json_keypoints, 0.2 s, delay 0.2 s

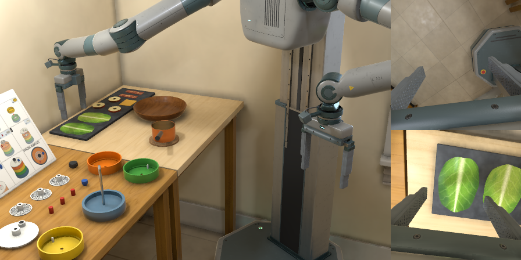R 569 -633 96, 0 0 -100, -88 -47 0, 114. L 266 405 153, 0 0 -100, 0 -100 0, 128. Base. Camera 1279 1197 877, -53 -74 -42, -80 59 -3
{"right": {"points": [569.0, -632.1, 216.2, 627.7, -600.8, 96.0, 510.1, -664.2, 96.4]}, "left": {"points": [265.8, 405.4, 272.6, 266.0, 331.3, 152.6, 265.8, 479.3, 152.5]}, "base": [0.0, 0.0, 0.000]}

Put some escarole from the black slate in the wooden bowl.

{"right": {"points": [563.4, -634.9, 160.8, 593.8, -618.9, 40.9, 533.8, -651.0, 40.7]}, "left": {"points": [265.9, 405.3, 272.5, 266.1, 331.1, 152.6, 266.0, 479.1, 152.4]}}
